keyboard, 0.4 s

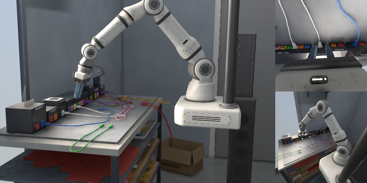R -291 303 1646, -29 96 5, -17 0 -98, 29. Base. Camera 434, 0 17 99, 100 0 0

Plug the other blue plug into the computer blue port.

> d42 w85 q1 l2
